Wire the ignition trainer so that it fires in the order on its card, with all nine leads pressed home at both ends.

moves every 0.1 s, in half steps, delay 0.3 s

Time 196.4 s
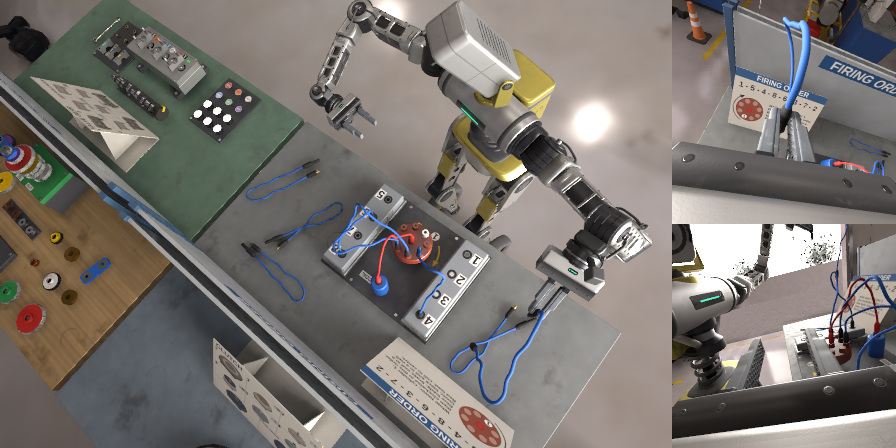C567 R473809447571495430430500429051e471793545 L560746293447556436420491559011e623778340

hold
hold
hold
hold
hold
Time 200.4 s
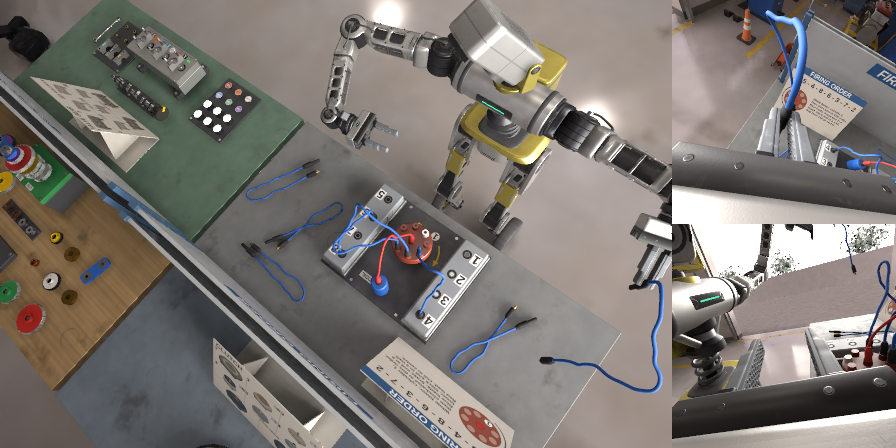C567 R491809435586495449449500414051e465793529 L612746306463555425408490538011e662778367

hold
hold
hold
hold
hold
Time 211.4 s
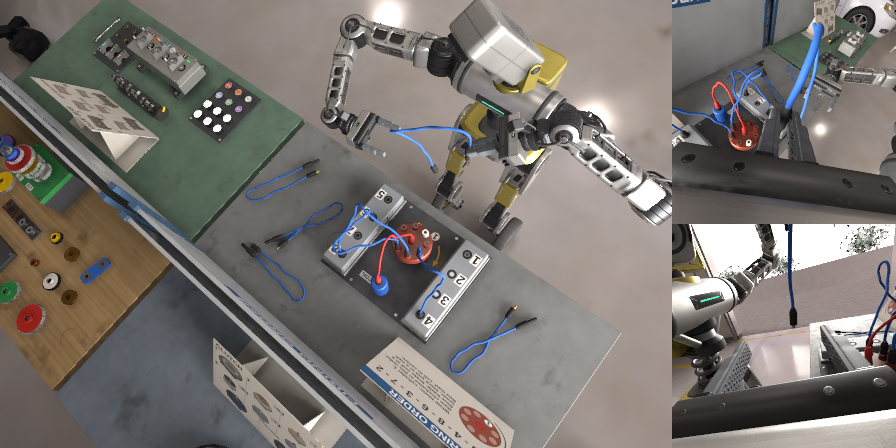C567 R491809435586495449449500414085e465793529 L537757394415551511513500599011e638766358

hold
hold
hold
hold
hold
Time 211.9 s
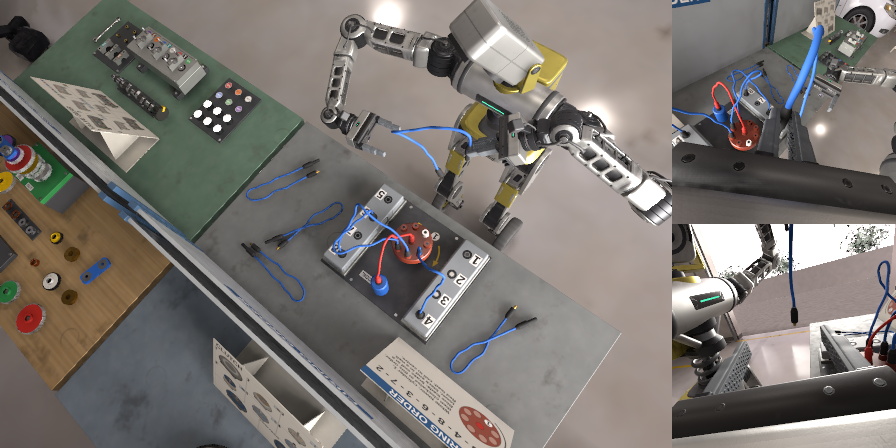C567 R491809435586495449449500414085e465793529 L537757394415551511513500599011e638766358

hold
hold
hold
hold
hold
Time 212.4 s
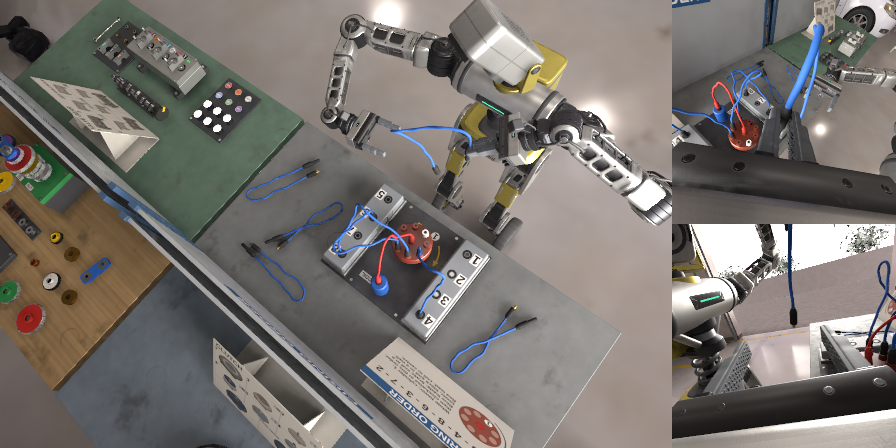C567 R491809435586495449449500414085e465793529 L537757394415551511513500599011e638766358

hold
hold
hold
hold
hold
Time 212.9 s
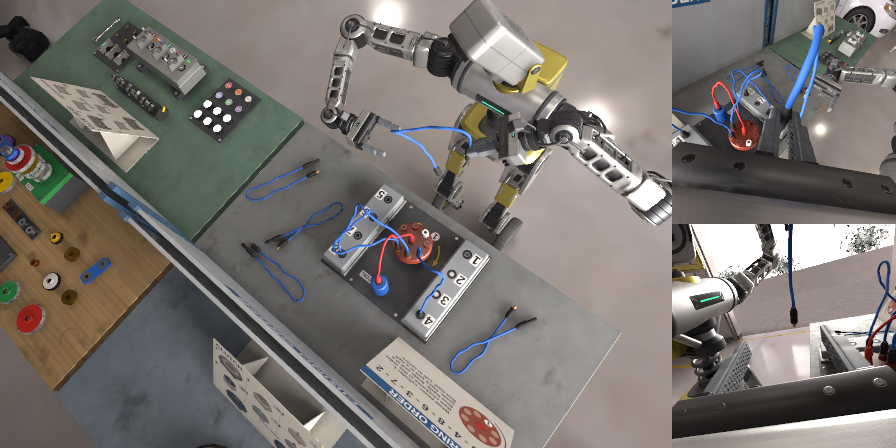C567 R491809435586495449449500414085e465793529 L537757394415551511513500599011e638766358

hold
hold
R513502490504502501466
R527502480509504505500
R542502469513506508500
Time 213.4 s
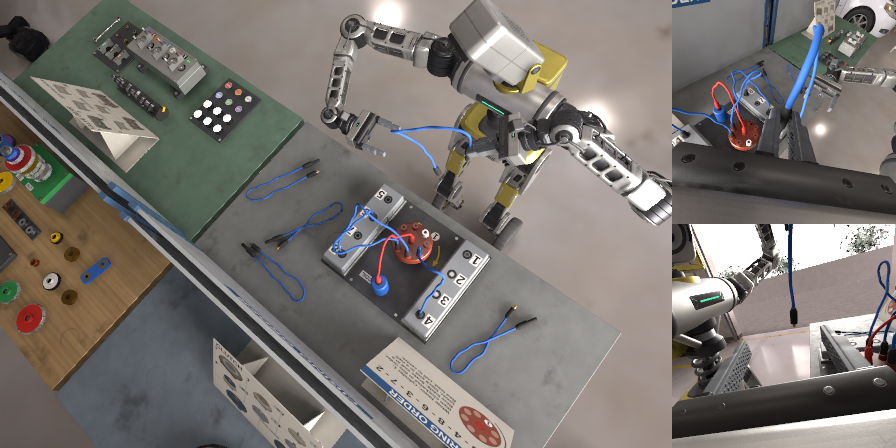C567 R491809435586495449449500414085e465793529 L537757394415551511513500599011e638766358

R553504460518508509500
R562506452522508511500
R564506452524508511500
R560506455522508509500
R553506462517506507500e487474466
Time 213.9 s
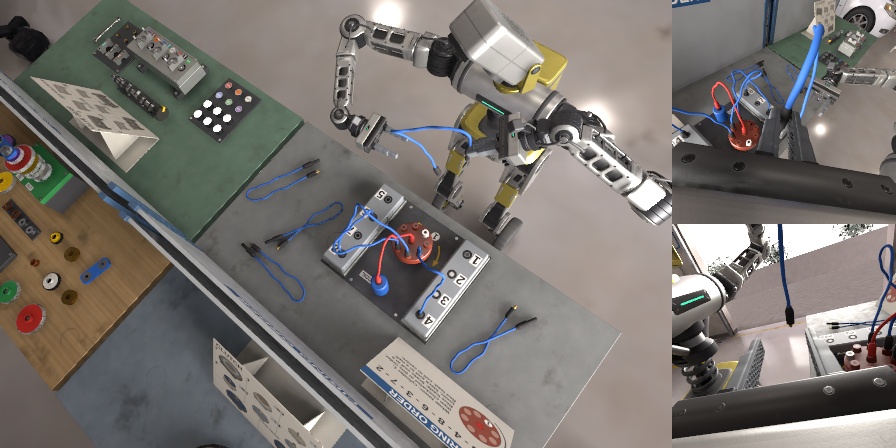C567 R499810428584505445445506417051e464793528 L537757394415551511513500599011e638766358

R538504472515504506500
R526502482511504504500
R513502490
hold
hold
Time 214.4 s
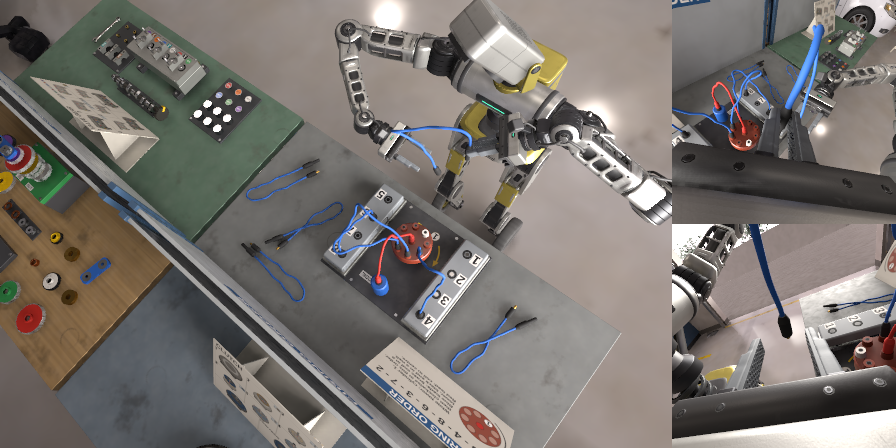C567 R514812417579522443440516422051e461787518 L537757394415551511513500599011e638766358

hold
hold
R511504492
R522506485500502498500
R527508480
R525508480500502500500
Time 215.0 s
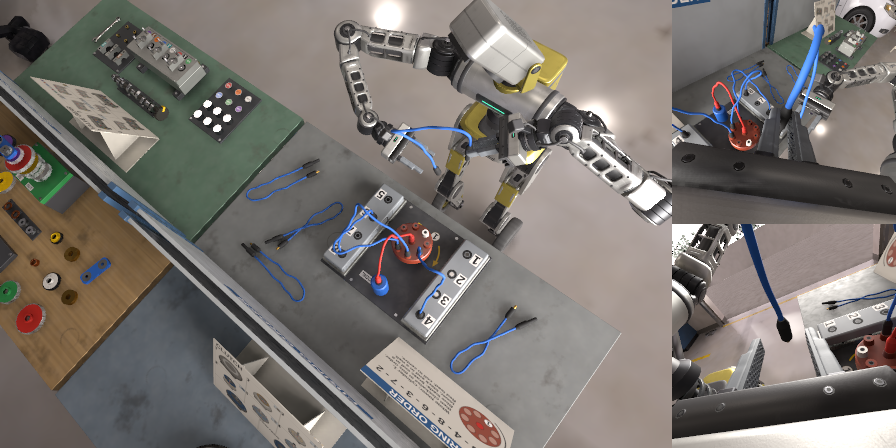C567 R516812416579524443439517423051e460786517 L537757394415551511513500599011e638766358

R524506482
R520506487
R511504492
R504500497500500500460
R500500500500502500460
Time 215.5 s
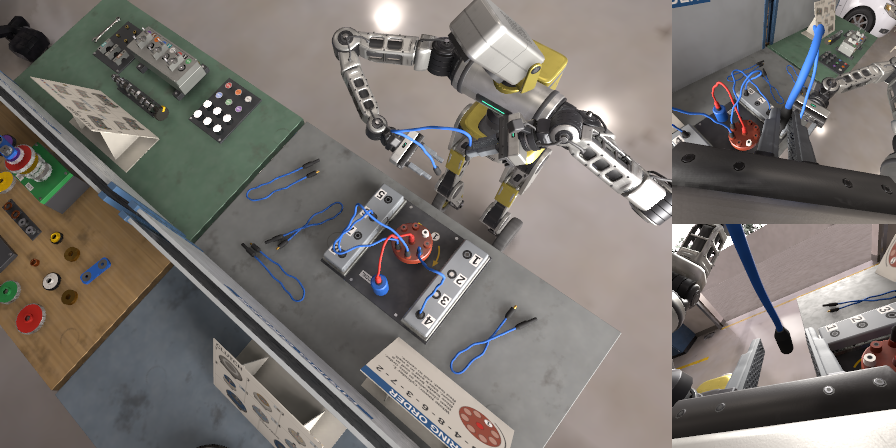C567 R523814411578523442438518424051e458787510 L537757394415551511513500599011e638766358

R498500500500502500460
R498500500500500500484
R498500500500500500500 L500504498
R493506495500506502500 L495520495
R484514488501514506500 L488540490500498500500
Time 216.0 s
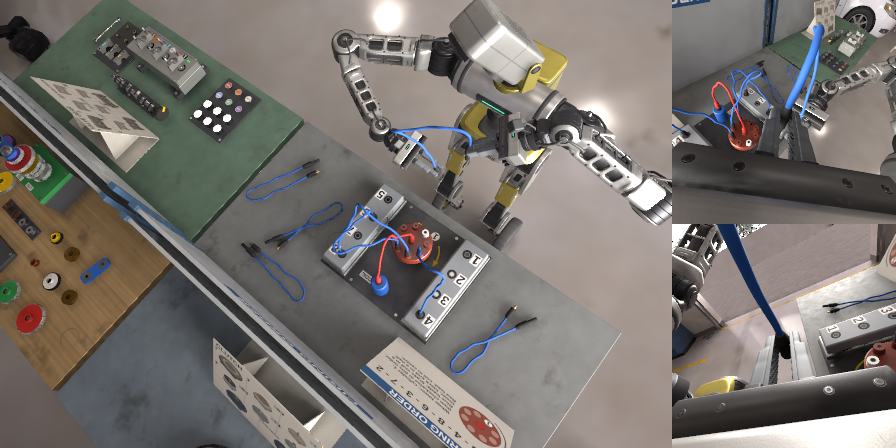C567 R524814410577523441437518424013e458787509 L537757394415551511513500599011e638766358

R473522484499520508500 L483564482500496498500
R467528481500526510500 L478582477502496498500
R464532475502532512500 L476592475502496498500e507534493
R460534474504536514500 L476598473500496498500e505534493
R456536474504536514500 L474598474500496498500e501532492
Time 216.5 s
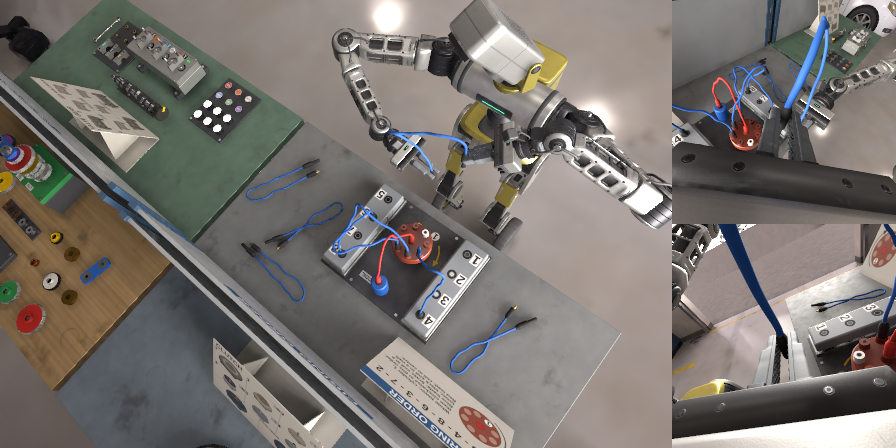C567 R521817407571526434430515430011e458787510 L535766392415551510512500599011e639770357

R456536474504536514500 L474598476
R456536476506536511500 L474600476500496502500
R458534478508536511500e499472468 L474600476
R461532482508532511500e501480464 L476598477500496502500
R467528485505526509500e501484464 L478598477500492502500
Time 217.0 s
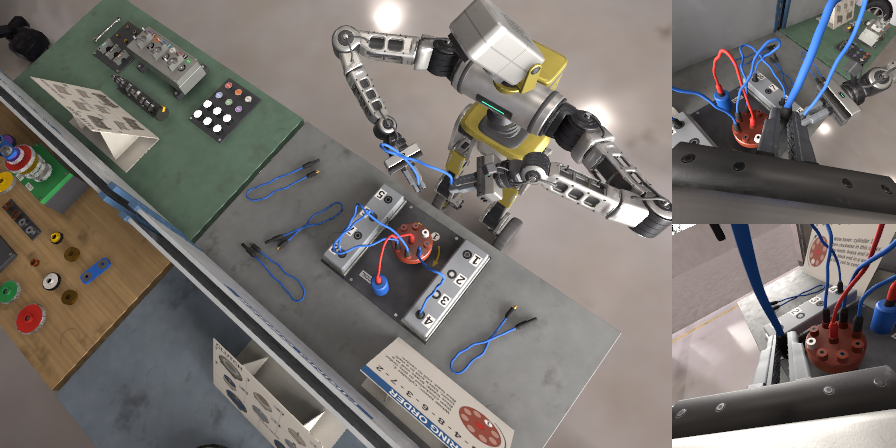C567 R509827400542535416410507458011e459782508 L528793385416553508509500600011e639779354

R476518487503520506500e501492469 L483594478500490502500
R485512492503514504500e501498480 L489584479498490502500
R491508497502508502500e499502492 L493564483498492502500
Re500502498 L494542489498494500500
L497522496
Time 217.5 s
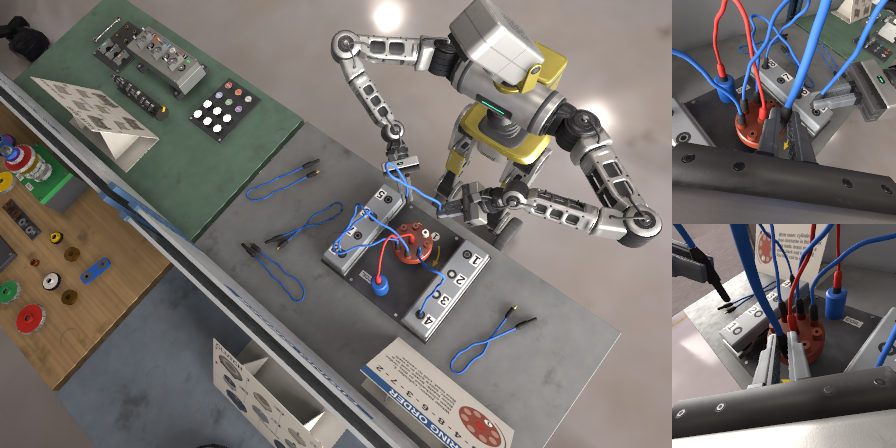C567 R500834396515542410401501484011e459777499 L521820379414551503503499600011e636791352

L500506498500498500500
hold
L500500500
hold
R500500498 L500500498
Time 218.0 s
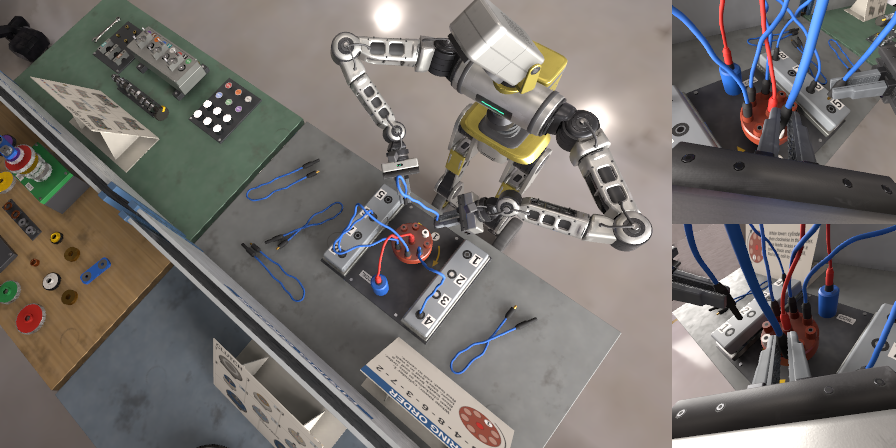C567 R498836395511543410401500487011e459777498 L520831376414551498498500600011e635798352

R497500490500506500500 L500506484500498500500
R495502481498512498500e497516478 L497512464500496500500
R493506469497518496500e495528466 L497522442500492500500
R488510461497524496500 L497528426500490500500
R485516456500530498500 L497532415500488502500
R485522452502532500500 L496534410500488502500
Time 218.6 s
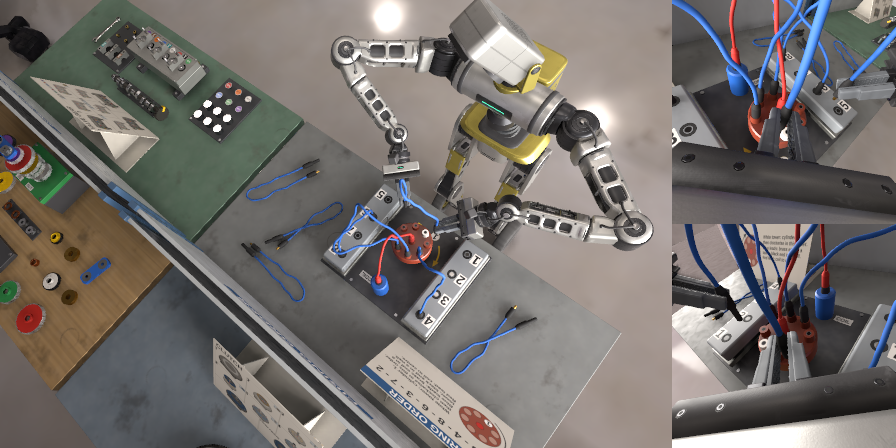C567 R498836392506542409400501494011e459778496 L519832370414551496496500600011e635798352

R481522452505532503500 L498534407500488502500
R477520457505530503500 L498534409500488502500
R479514465502526502500 L497534415498490502500
R482512474502520502500 L497530424498492502500
R487514482502512500500 L497528442500494500500
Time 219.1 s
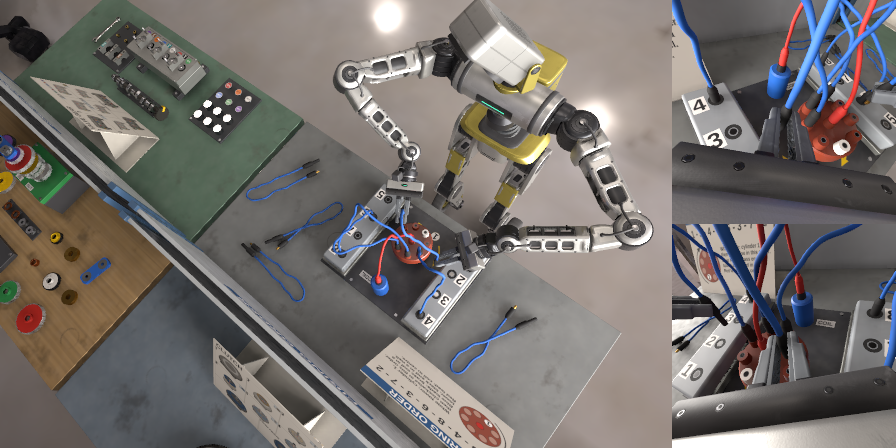C567 R493841379481543412402501522011e460783477 L519842346414549487485499599011e637799352

R493520491500506500500 L498524460500496500500
R495520497 L499524478
R498516498 L501526492
R500510500 L502518498
hold
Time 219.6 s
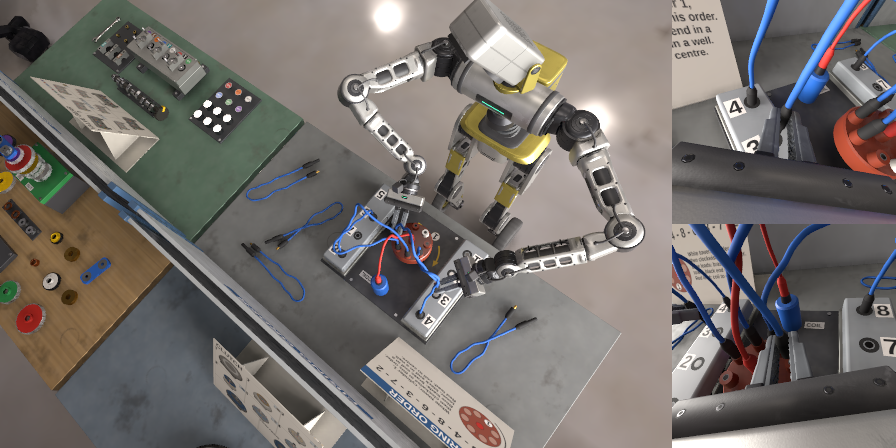C567 R489846374469544416406500535013e464785466 L518850330414549482479500598011e632800351

hold
hold
R500498500500502500500
hold
hold
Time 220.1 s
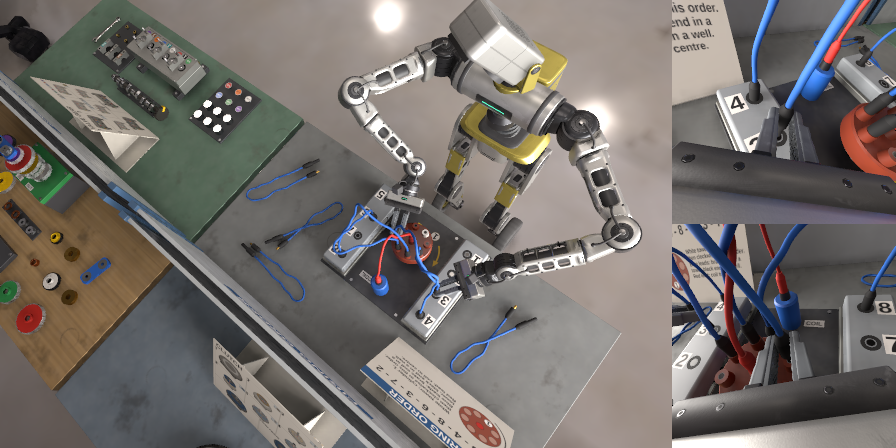C567 R489847374469544416406500535015e464787466 L518853329415549482479500598014e632802351

R500506500 L500504502
R500510502 L500508502
R500512502 L502516502
R500512500 L500518502
R500514500 L500520500
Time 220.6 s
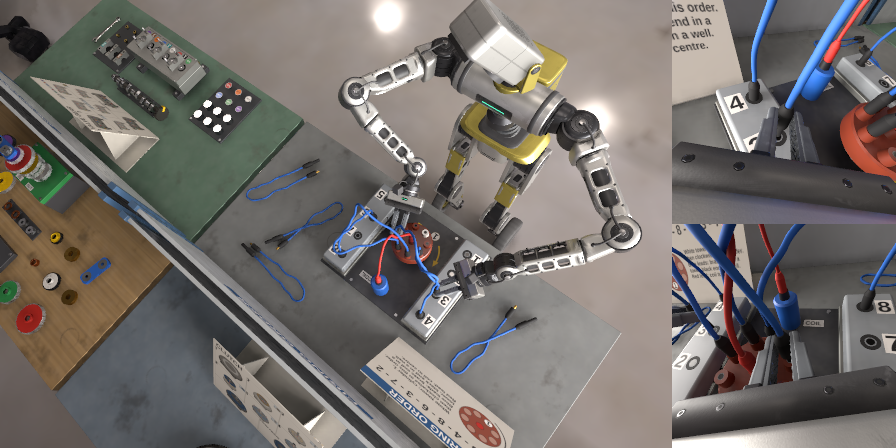C567 R489848374468544416407500536016e464787465 L518854330415549482479500598015e632802351

R500514500 L500520500
R502516500 L500522500
R502520500 L500524500
R502522500 L498530498
R502526500 L498528500
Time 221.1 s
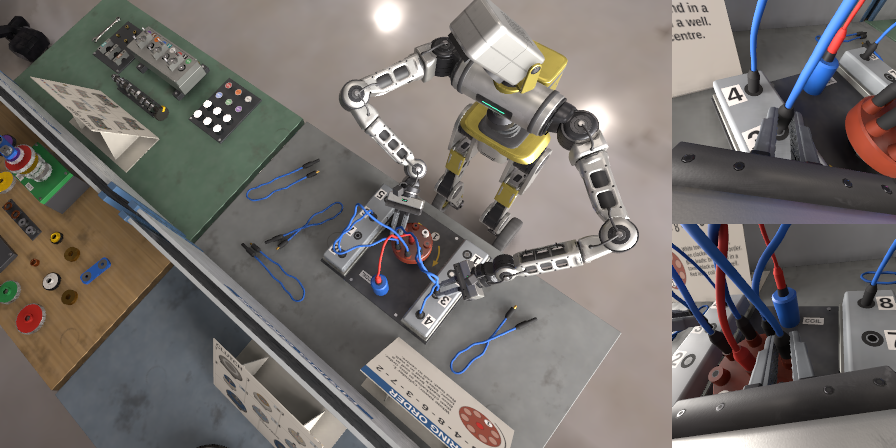C567 R489851374468543416407500536016e464790465 L518858330414548482479500598015e631805352

R502530500 L498534498
R502534500 L498542498
R502532500 L500548498
R502536500 L500546498
hold
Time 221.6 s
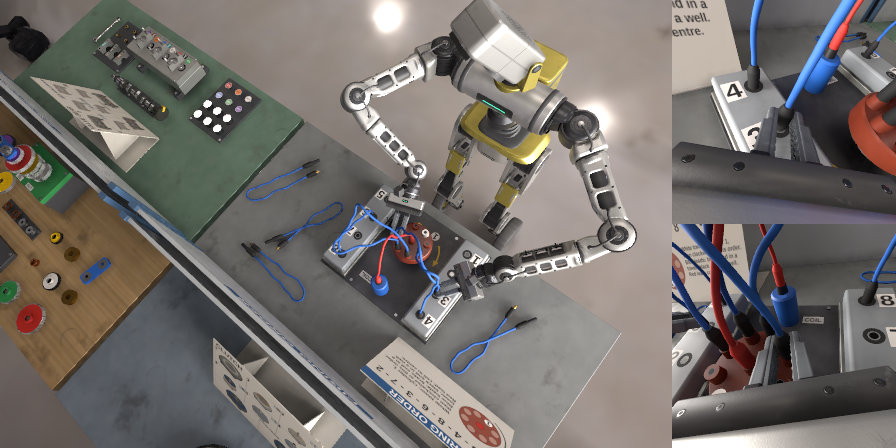C567 R489852374467542415407499536016e464792464 L518861330414547481479500598016e631809352

hold
R500528500 L500528498
R500522500 L500520498
R502514500 L500512498
R502508500 L500506498501498496500
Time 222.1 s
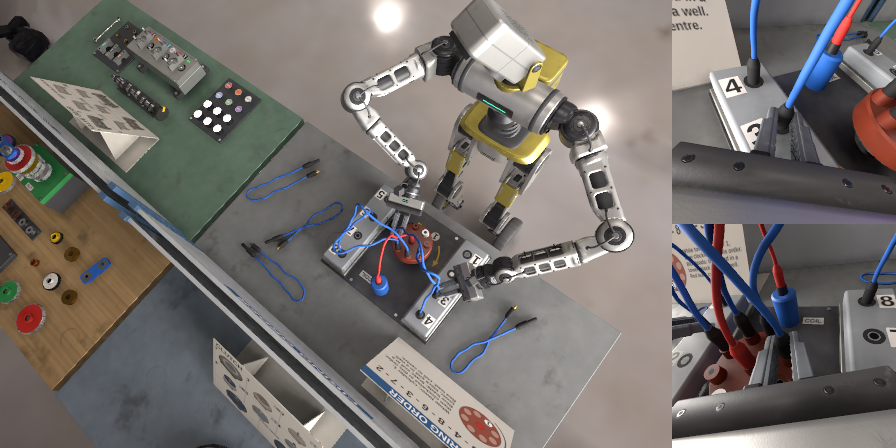C567 R489852374467541415407499536016e464793464 L518863330413546481479500598015e631811353

hold
hold
R500500500500500500500 L500500500500500500500
hold
hold
hold
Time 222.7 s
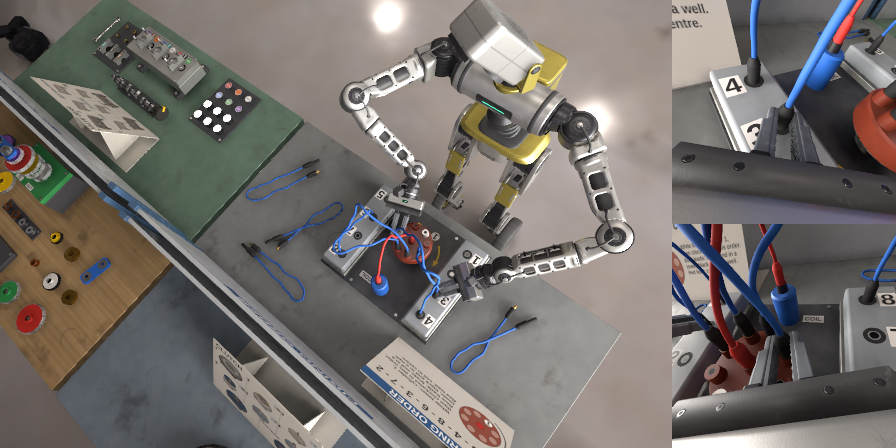C567 R489852374468543416407500536016e464792465 L518863330414547481479500598015e631810352

R500500500500500500511 L500500500500500500511
hold
hold
hold
hold
R506496511502500498500 L508498501500500498500
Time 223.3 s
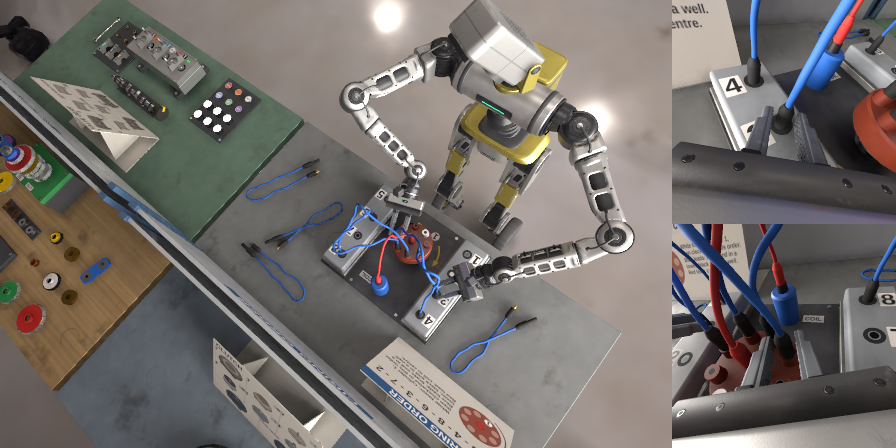C567 R489852374468543416407500536027e464792465 L518863330414547481479500598026e631810352

R510490527 L517494504
R512484539504504497503 L525486506
R511484543510512497500 L529482508500502500523
R501490536517524491500 L528480510500504502500
R492500528524536486500 L527478516501506506500
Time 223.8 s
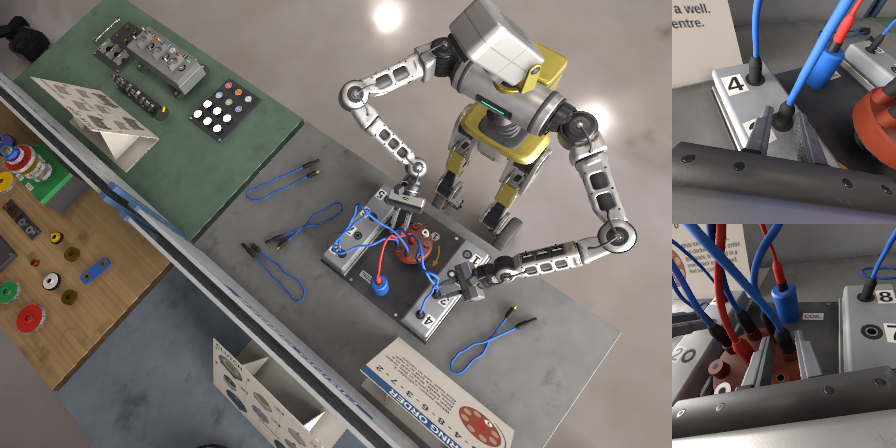C567 R490851377468544416407500536027e463791466 L520862330414548481479500598026e633809353

R488508526530542481500 L528474524498512512500
R488510526529544477500 L529468534497518519500
R492510526526546474500 L529464546497524523500
R492510526524546472500 L530460554498528527500
R494510525522544470500 L535456555500530526500
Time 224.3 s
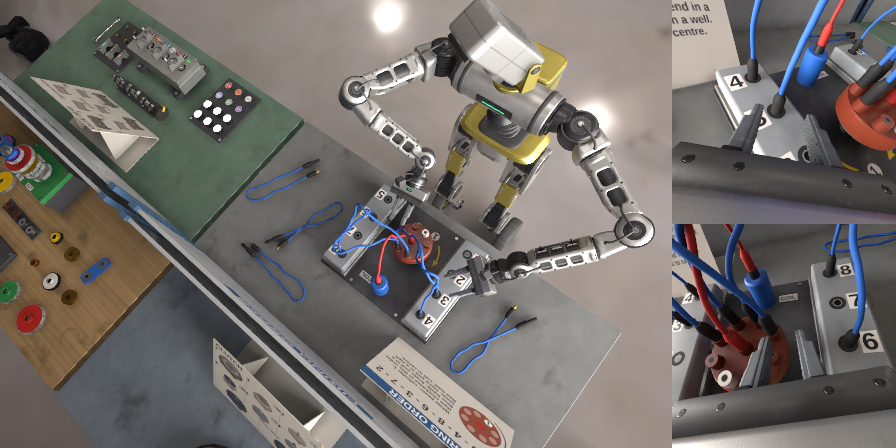C567 R490850386454562436419501559030e465785464 L528856334411544486484500599049e642804354

R494508525520544471500 L537454555502532526500
R490508526516546469500e500504500 L537452555504534526500
R488508526513548468500e495504509 L536450551504534524500
R484506527509548468500 L535446547505536519500
R480504525506548471500 L537442545506538515500
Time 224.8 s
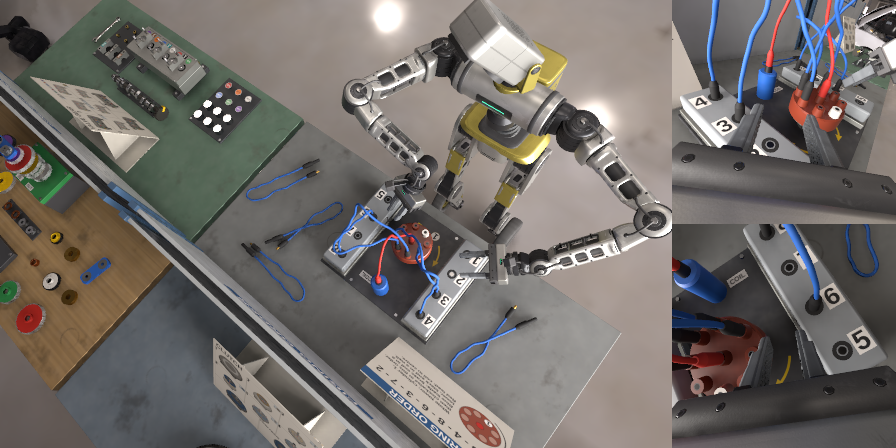C567 R488852393455585473452502588030e467786460 L537844348403521510510501599049e652797358

R474504526502550473500 L539440541506540513500
R470504527498552474500 L538438537505542509500
R465504525496552476500 L535438533505540507500
R461504526495552479500 L535438531505538505500
R457502525493552479500 L532444525503536504500
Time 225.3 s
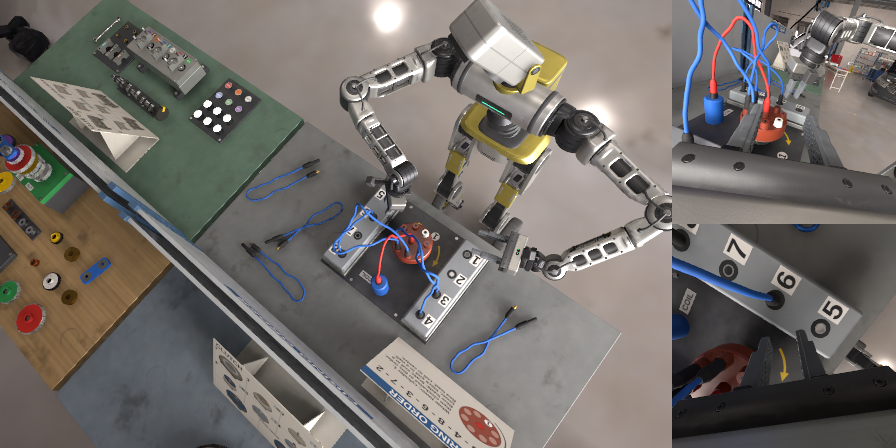C567 R483853400475597496498503600030e464788466 L548829361410502543543500590049e657795362

R453502525491554481500e486504553 L527454520503530504500
R447502526490554485500 L519466515505522503500e489490494
R445502526488554488500 L514474510502516502500e489488494
R443502527488554488500 L507486507500510502500
R439502527488554490500
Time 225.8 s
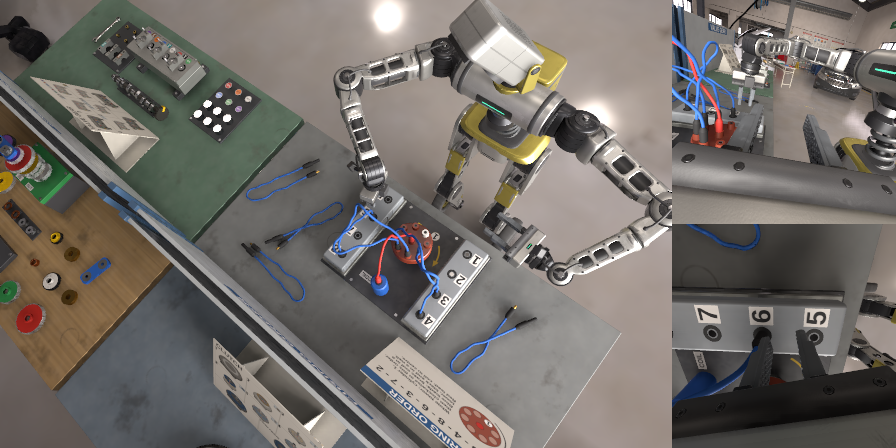C567 R471854408495600498548504587030e459792479 L557813369430497571571500570049e657793361

R435502526489556494500 L500500500
R431502529489556496500
R430500529487556496500
R428500529488556498500
R426500529490556500500
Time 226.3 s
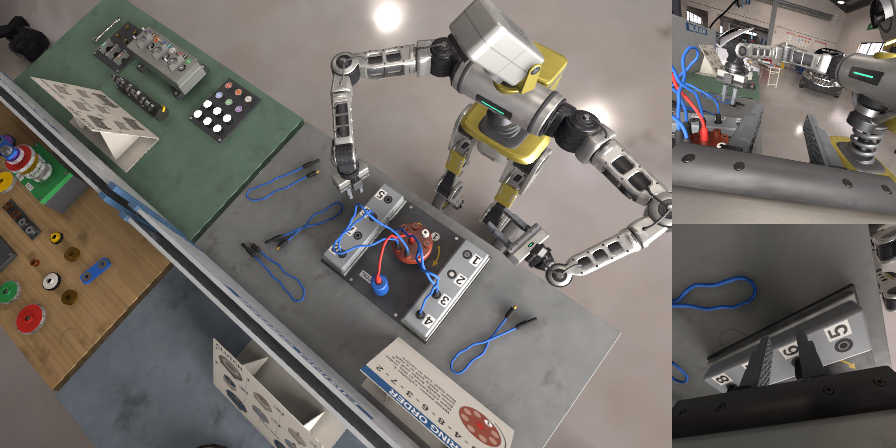C567 R455855415502599487587505550030e457794494 L559810371436495577577500564049e656791361

R426500529490556501500
R426502529488556502500
R426502531488556504500
R424500532489556506500e503498522
R424500532489556506500e502494516
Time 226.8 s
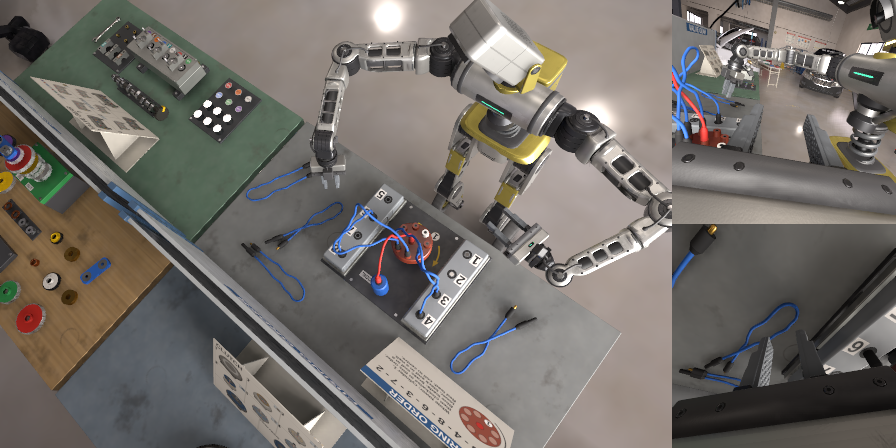C567 R434855423493597477600506497030e457795505 L559810371436495577577500564049e656791361

R426500531491554505500
R430500531493552507500
R443500525495542507500
R460500518497530505500
R479500511498516502500
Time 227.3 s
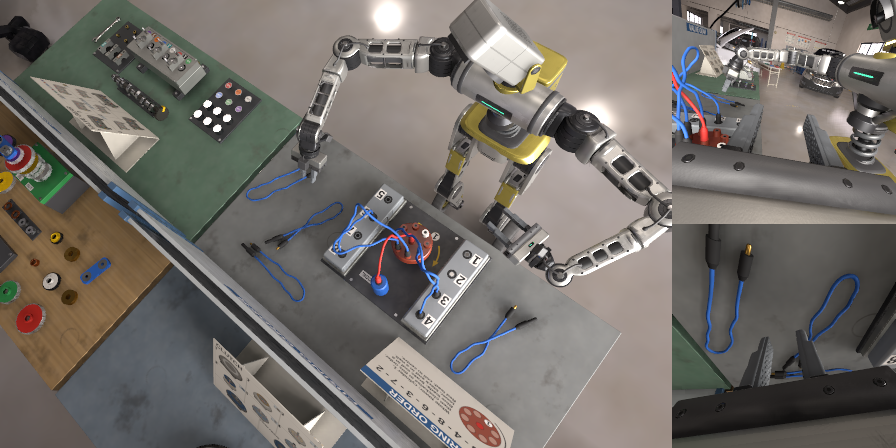C567 R413855432476594475583507445030e458795510 L559810371436495577577500564049e656791361

R492500503
hold
hold
R502500500
B507500508
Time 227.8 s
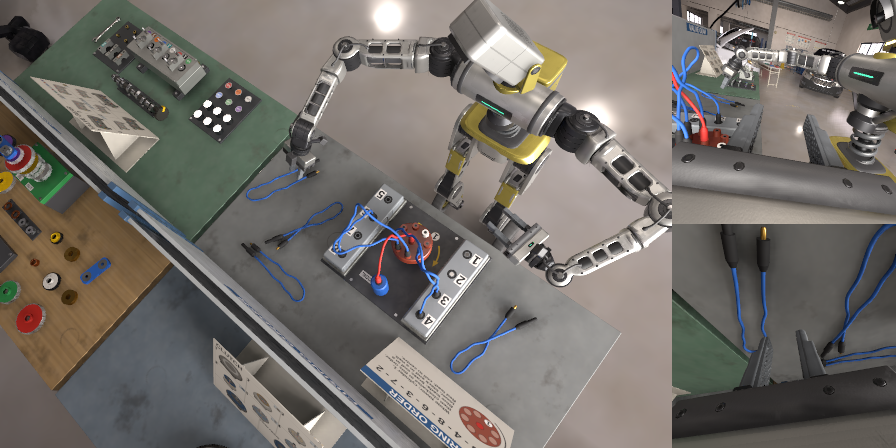C567 R404855437467592479567508426030e458796510 L559810371436495577577500564049e656791361

B522500523
R499502494500500500500 B537501539
L497504492 B545502548
R499502494 L501502496 B544502547
B535501536
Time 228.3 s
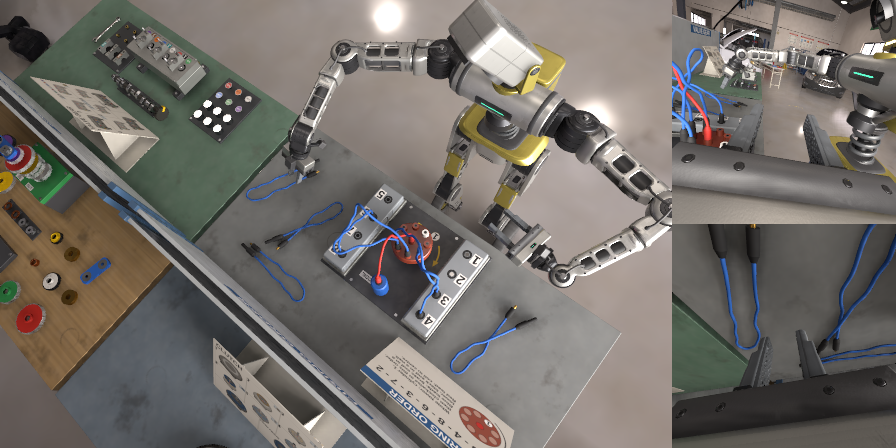C567 R403854429467592478570508429030e454796503 L560809368433495575575501567049e656791360

R501498504 B519501520
hold
R501496508 L501496506
hold
hold
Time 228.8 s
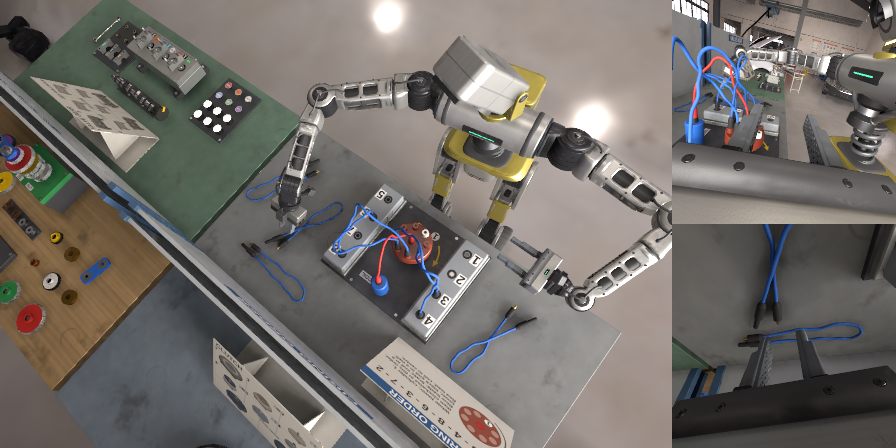C567 R398855385471592474579508440030e439796467 L563810348423495564564500577049e660791356

hold
hold
R498502500500502500500
R485512496498510502500 L498498498
R472522492495520505500 L497498496
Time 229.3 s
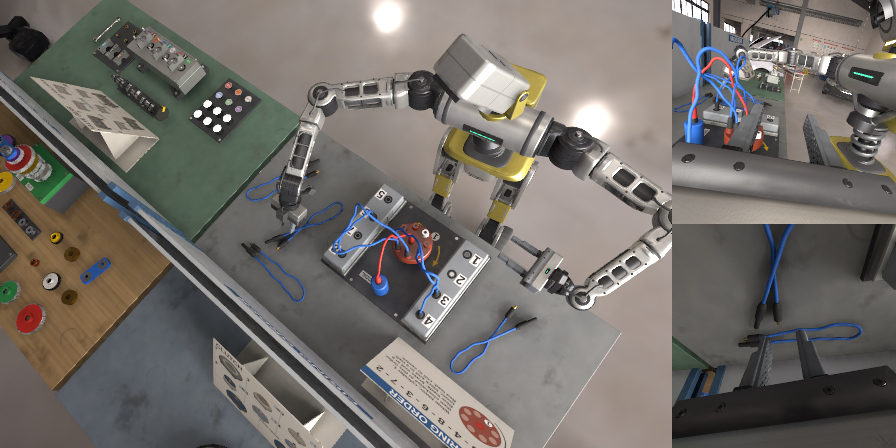C567 R399855387471592474579508440030e439796469 L563810349423495564564500577049e660791356

R462528492492534503500 L498498498
R457536496490546501500
R454542503488546502500
R453546511488542504500
R461538512490532503500
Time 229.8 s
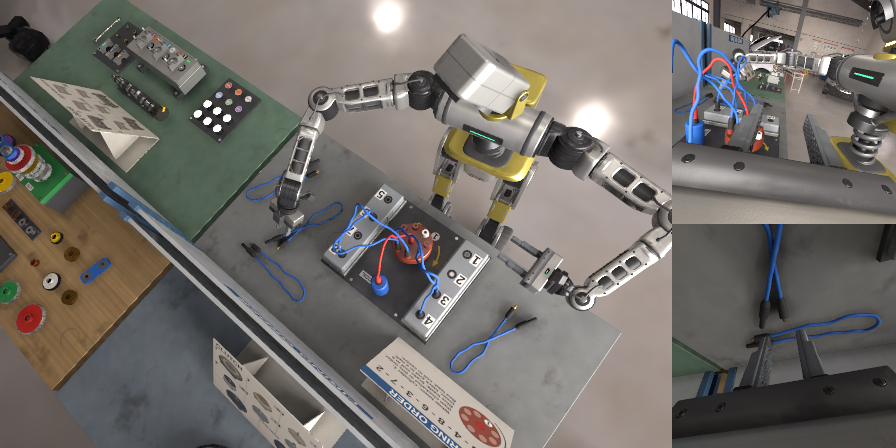C567 R393859385465591476569507428030e439798465 L563809349423495564564500577049e659791356

R475526508492520503500
R486512504496510503500
R496504503
hold
hold
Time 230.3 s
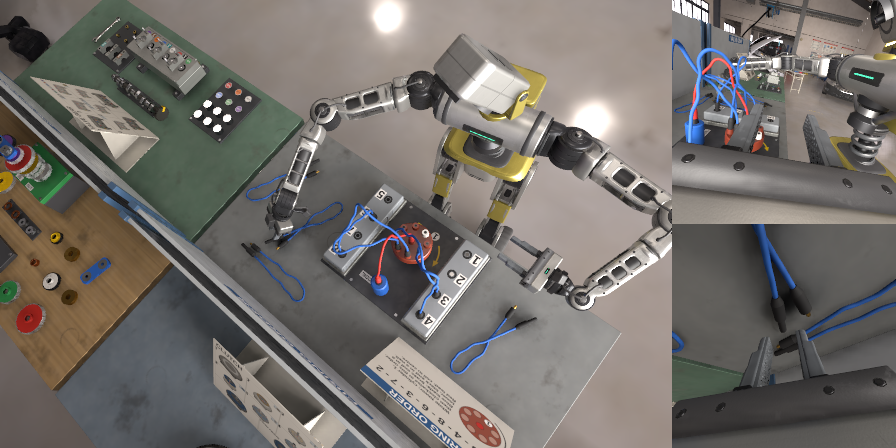C567 R382870387456588481540500408030e440803459 L563809349423495564564500577049e659791356

hold
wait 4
R485510492500502498492
R468520487501506496500
R465524485501506496500 L500500500
R472522488502506498500
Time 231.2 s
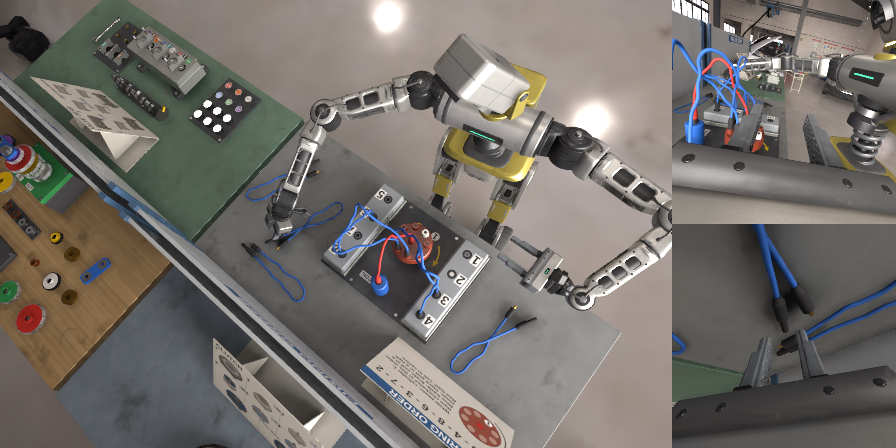C567 R381870388455587481539500408028e440803459 L563809349423495564564500577049e659791356

R483522494
R495520497
R500518500
R500512500
R498508500
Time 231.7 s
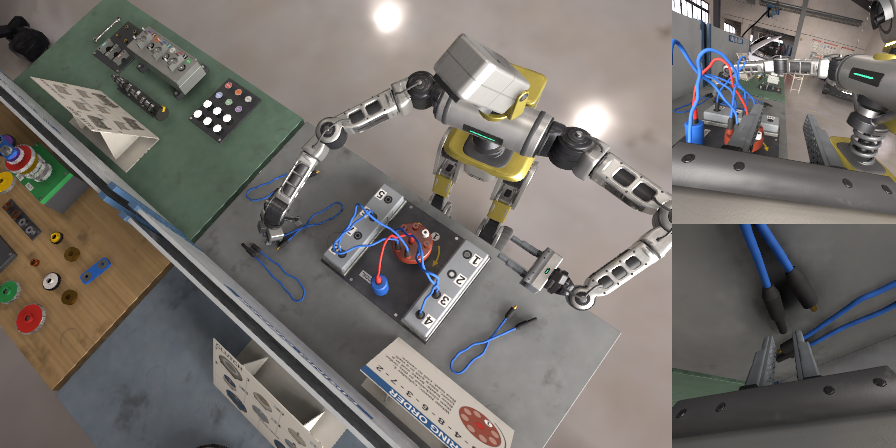C567 R374877385457589484534500406022e444808446 L563809349423495564564500577049e660791356

R500508500
R500508500
R500508500
R500508500
R500510500
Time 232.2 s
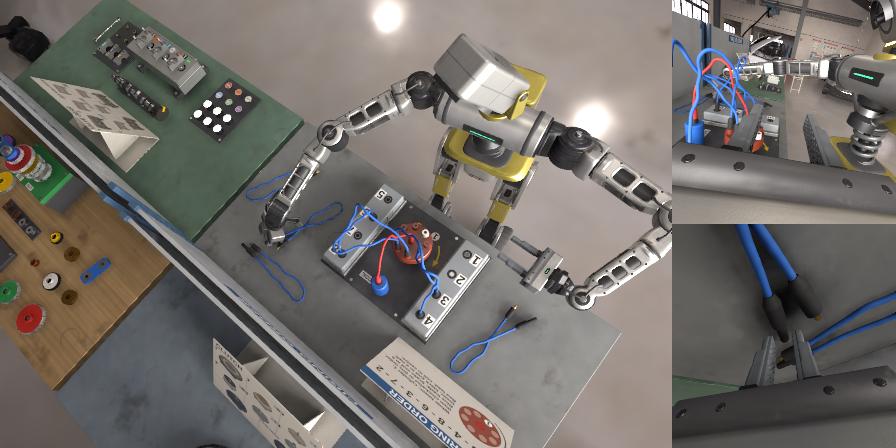C567 R374880385457589484534500406022e445810444 L563809349423495564564500577049e660791356

R500508500
R500508500500500500478
hold
hold
hold
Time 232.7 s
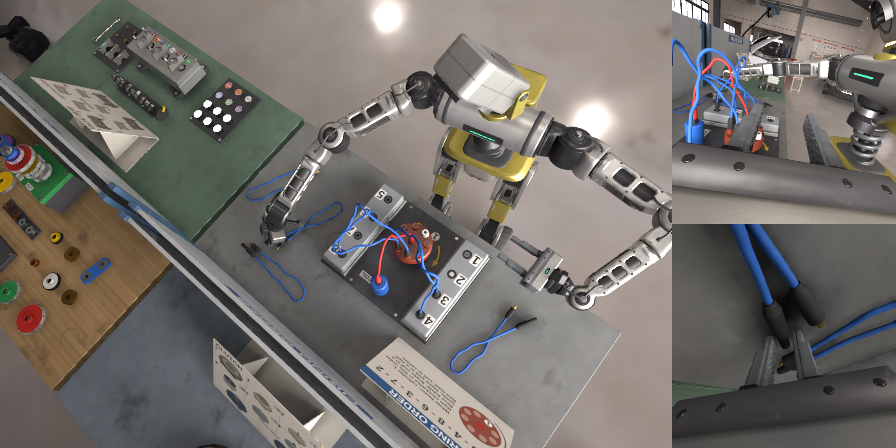C567 R374882385457589484534500406022e445812443 L563809349423495564564500577049e660791356

hold
R497498507
R494496515
R494498517
R496502513500500500522
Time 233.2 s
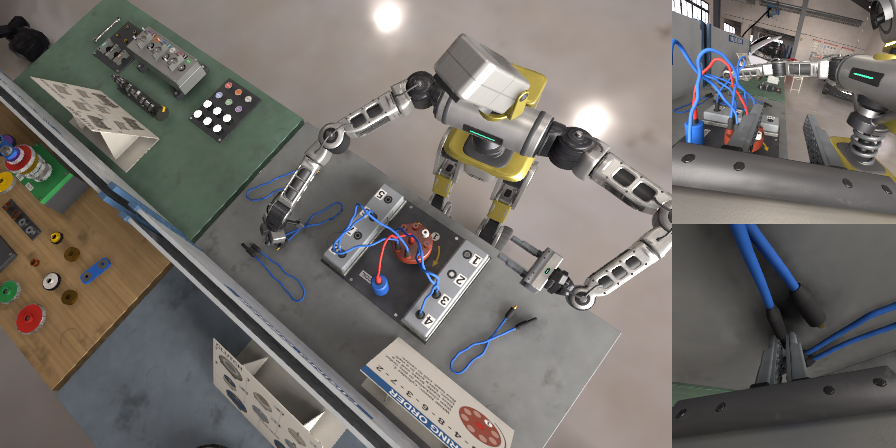C567 R374883385457589484534500406007e446812443 L563809349423495564564500577049e660791356

R497504507
hold
hold
R502500500
R509498503
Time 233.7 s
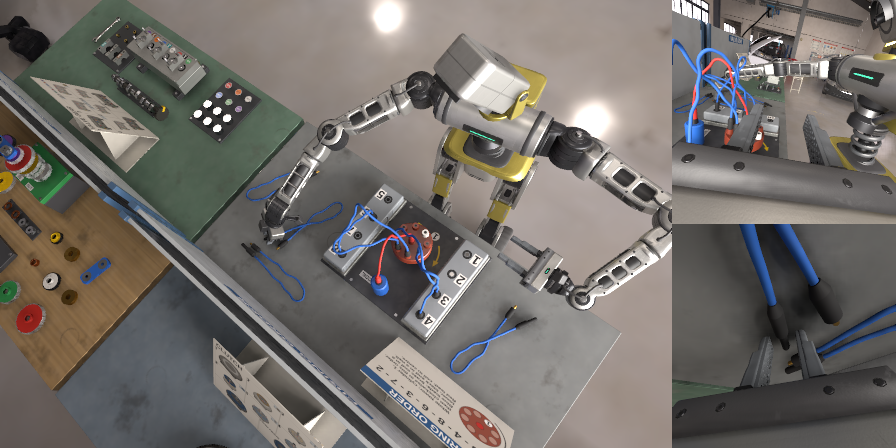C567 R373883388457589484534500406029e445812446 L563809349423495564564500577049e660791356

R515496508e490484530
R520498509e491482532
R521498507
R519500507
R519500507
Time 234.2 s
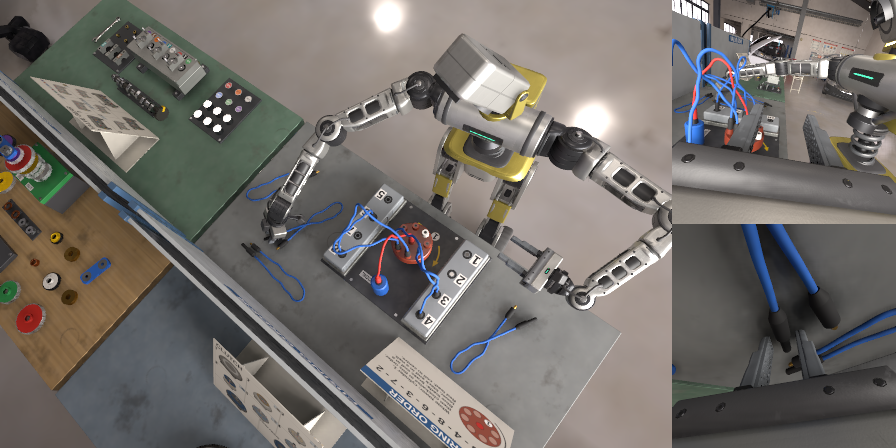C567 R376882389456589484534500406029e443810449 L563809349423495564564500577049e660791356

R517500506
R515500506
R510502502
R502500502500500500471
hold
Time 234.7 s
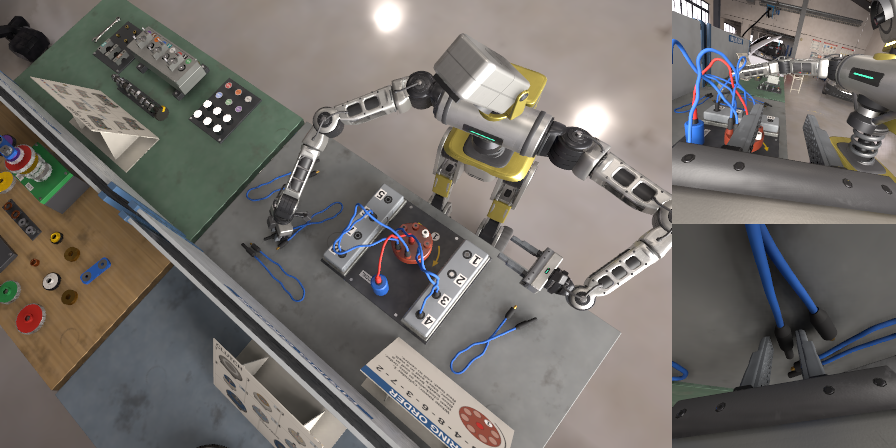C567 R381882391456589484534500406029e441808455 L563809349423495564564500577049e660791356

R500500500
hold
R500498500
R500482500
R500462500
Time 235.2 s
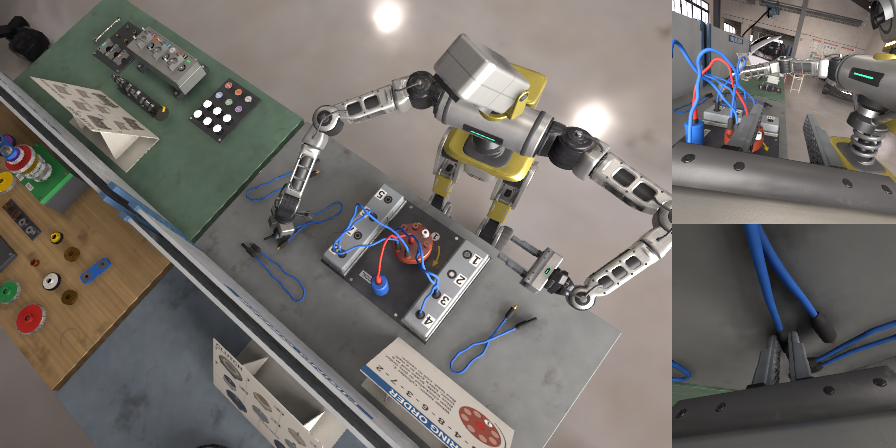C567 R382882391456589484534500406011e441807457 L563809349423495564564500577049e660791356

R500450498
R500448500500498498500
R502448500502490498500
R506448499505478495500
R508450499511464490500
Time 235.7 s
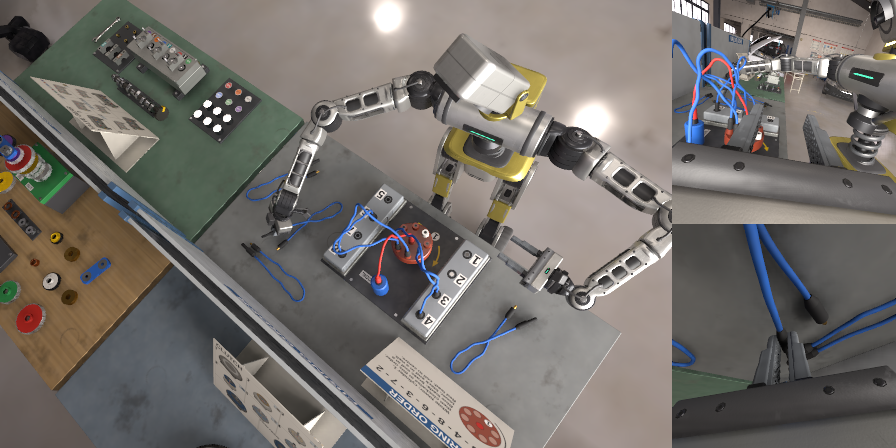C567 R382874391457589484534500406011e440805459 L563809349423495564564500577049e660791356

R510452497515452490500
R512452498517448489500
R512452500517446491500e498476486
R512452500519444493500
R512454500519444495500
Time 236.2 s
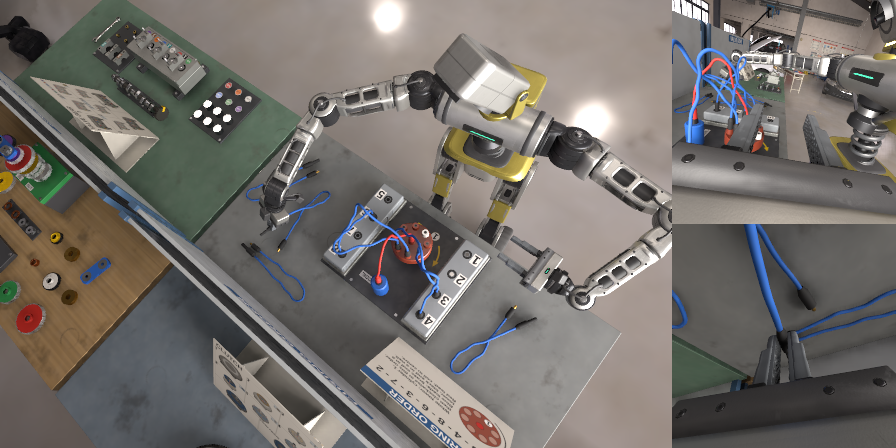C567 R384860390469593480562504422011e440800462 L563809349423495564564500577049e660791356

R510454500520444497500
R510450502520444501500
R510446502521444503500
R509444505523444503500
R511442504523444505500
